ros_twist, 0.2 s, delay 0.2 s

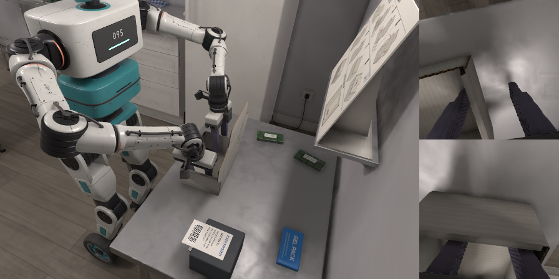R 492 -81 18, -2 37 -93, -100 -5 0, 56. L 490 96 26, 10 5 -99, 3 100 6, 62. Base. Camera 770 -697 741, -29 71 -64, 91 42 5

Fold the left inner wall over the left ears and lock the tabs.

right_twist: {linear: {x: 0.000, y: 0.000, z: 0.000}, angular: {x: 0.00, y: 0.00, z: 0.00}}
right_gripper: {position: 0.056}
left_twist: {linear: {x: 0.023, y: -0.051, z: 0.112}, angular: {x: 0.76, y: -0.74, z: -1.34}}
left_gripper: {position: 0.060}
cmd_vel: {linear: {x: 0.000, y: 0.000}, angular: {z: 0.00}}
